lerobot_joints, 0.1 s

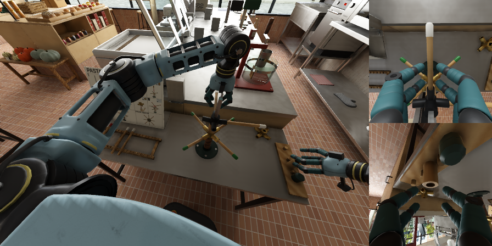R joints 102 82 -126 97 132 -35 -155, 507 -348 871, 45 53 -72, -76 65 0, 44, tips 18 -30 131, 19 30 131, -19 31 131, -19 -30 131. L joints 92 17 -78 78 -96 101 -22, 534 49 1029, 10 1 -100, 16 -99 0, 21, tips 19 19 131, 19 -19 131, -19 -19 131, -19 19 131. Torso joints 675. Base. Camera 124 27 1370, 58 24 -78, 37 -93 0
{"right_j1.pos": 101.8, "right_j2.pos": 82.4, "right_j3.pos": -126.5, "right_j4.pos": 97.0, "right_j5.pos": 132.2, "right_j6.pos": -35.1, "right_j7.pos": -155.1, "right_grip.pos": 40, "right_thumb_x.pos": 18.1, "right_thumb_y.pos": -30.1, "right_thumb_z.pos": 131.4, "right_index_x.pos": 18.6, "right_index_y.pos": 30.4, "right_index_z.pos": 131.3, "right_middle_x.pos": -18.6, "right_middle_y.pos": 30.6, "right_middle_z.pos": 131.1, "right_ring_x.pos": -18.6, "right_ring_y.pos": -30.3, "right_ring_z.pos": 131.0, "left_j1.pos": 92.2, "left_j2.pos": 17.3, "left_j3.pos": -77.5, "left_j4.pos": 77.8, "left_j5.pos": -96.2, "left_j6.pos": 101.1, "left_j7.pos": -21.6, "left_grip.pos": 19, "left_thumb_x.pos": 19.0, "left_thumb_y.pos": 18.5, "left_thumb_z.pos": 130.9, "left_index_x.pos": 18.6, "left_index_y.pos": -18.7, "left_index_z.pos": 131.3, "left_middle_x.pos": -18.6, "left_middle_y.pos": -18.7, "left_middle_z.pos": 131.3, "left_ring_x.pos": -18.6, "left_ring_y.pos": 18.5, "left_ring_z.pos": 130.8, "t1.pos": 675.5, "forward.pos": 0.0, "left.pos": 0.0, "turn_left.pos": 0.0}

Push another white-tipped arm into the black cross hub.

{"right_j1.pos": 101.9, "right_j2.pos": 82.4, "right_j3.pos": -126.5, "right_j4.pos": 97.1, "right_j5.pos": 132.1, "right_j6.pos": -35.1, "right_j7.pos": -155.0, "right_grip.pos": 40, "right_thumb_x.pos": 18.1, "right_thumb_y.pos": -30.1, "right_thumb_z.pos": 131.4, "right_index_x.pos": 18.6, "right_index_y.pos": 30.5, "right_index_z.pos": 131.7, "right_middle_x.pos": -18.6, "right_middle_y.pos": 30.0, "right_middle_z.pos": 131.3, "right_ring_x.pos": -18.6, "right_ring_y.pos": -30.4, "right_ring_z.pos": 130.9, "left_j1.pos": 94.0, "left_j2.pos": 19.0, "left_j3.pos": -76.6, "left_j4.pos": 75.3, "left_j5.pos": -95.3, "left_j6.pos": 102.8, "left_j7.pos": -25.3, "left_grip.pos": 18, "left_thumb_x.pos": 19.0, "left_thumb_y.pos": 18.1, "left_thumb_z.pos": 130.9, "left_index_x.pos": 18.6, "left_index_y.pos": -18.5, "left_index_z.pos": 131.2, "left_middle_x.pos": -18.6, "left_middle_y.pos": -19.0, "left_middle_z.pos": 131.3, "left_ring_x.pos": -18.6, "left_ring_y.pos": 18.8, "left_ring_z.pos": 130.7, "t1.pos": 675.4, "forward.pos": 0.1, "left.pos": -0.1, "turn_left.pos": 0.0}
